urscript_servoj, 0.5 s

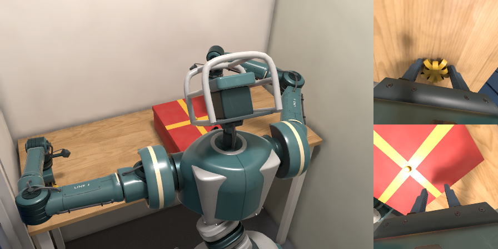R joints 101 31 -83 89 -81 102 -6, 487 -129 186, 2 1 -100, 91 -41 1, 42. L joints 90 95 -98 97 -91 82 -80, 341 547 13, 0 0 -100, -99 -12 0, 67. Torso joints 292. Base. Camera -678 357 1033, 75 -25 -61, -30 -95 2
servoj([1.7669, 0.5461, -1.4441, 1.5569, -1.4101, 1.7818, -0.1094]) # right
rq_move(158) # right
servoj([1.5688, 1.6570, -1.7118, 1.6972, -1.5864, 1.4274, -1.4045]) # left
rq_move(101) # left
set_torso([0.292])
set_base([0.000, 0.000, 0.0000])

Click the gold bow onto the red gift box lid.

servoj([1.7663, 0.6348, -1.4654, 1.4879, -1.4380, 1.7854, 0.0930]) # right
rq_move(151) # right
rq_move(107) # left
